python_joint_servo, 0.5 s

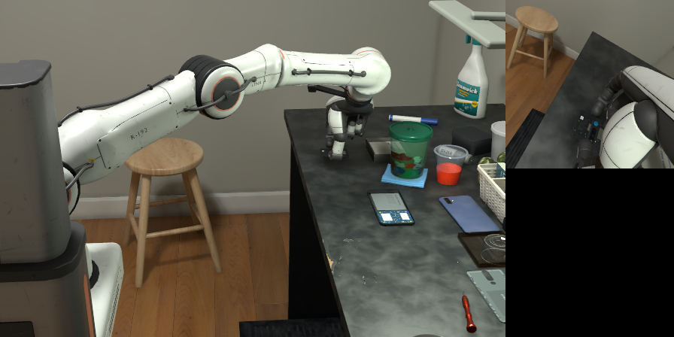R joints 56 69 34 15 76 -83, 617 -576 769, 0 14 -99, 100 -6 -1, 28, tips 23 32 155, 23 100 156, 9 63 91, -15 60 82, -31 59 74. Torso joints 392. Camera -949 -294 1464, 91 -5 -42, -6 -100 -1
arm.servo_j([0.975, 1.196, 0.586, 0.269, 1.321, -1.453])
arm.gripper.move(0.028)
arm.move_thumb(0.023, 0.032, 0.155)
arm.move_index(0.023, 0.100, 0.156)
arm.move_middle(0.009, 0.063, 0.091)
arm.move_ring(-0.015, 0.060, 0.082)
arm.move_little(-0.031, 0.059, 0.074)
torso.move(0.392)

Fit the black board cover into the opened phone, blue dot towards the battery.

arm.servo_j([1.071, 0.903, 1.047, 0.370, 1.236, -1.640])
arm.gripper.move(0.013)
arm.move_thumb(0.024, 0.036, 0.153)
arm.move_index(0.024, 0.096, 0.155)
arm.move_ring(-0.014, 0.059, 0.082)
arm.move_little(-0.030, 0.058, 0.075)
